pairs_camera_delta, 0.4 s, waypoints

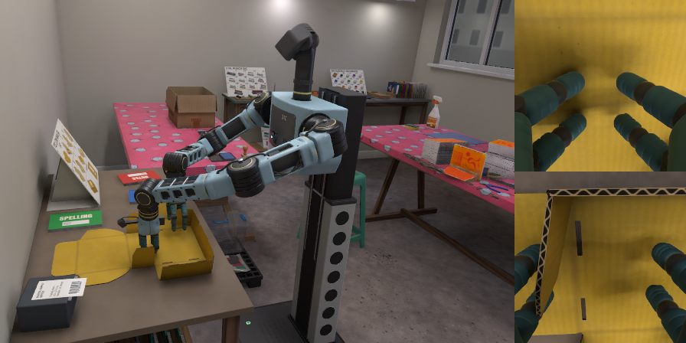R -289 179 1484, -4 95 30, 35 30 -89, 75, tips 18 -45 131, 19 46 132, -19 45 131, -19 -46 131. L -355 243 1347, -16 82 55, -32 -57 76, 22, tips 19 19 131, 19 -19 131, -19 -19 131, -19 19 131. Base. Camera 729, 6 -94 -34

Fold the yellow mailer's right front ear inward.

R: position x=-5 y=+32 z=+10 rotation rx=+2.0 ry=-0.2 rz=+1.2 thumb thumb_x=+0 thumb_y=+0 thumb_z=+0 index index_x=+0 index_y=+0 index_z=+0 middle middle_x=+0 middle_y=+0 middle_z=+0 ring ring_x=+0 ring_y=+1 ring_z=+0 | L: position x=+1 y=+7 z=+3 rotation rx=+0.3 ry=+0.1 rz=+0.1 grip=-1 thumb thumb_x=+0 thumb_y=-2 thumb_z=+0 index index_x=+0 index_y=+3 index_z=-1 middle middle_x=+0 middle_y=-4 middle_z=+1 ring ring_x=+0 ring_y=-3 ring_z=-1 | base forward=+0 left=+0 turn_left=+0.0
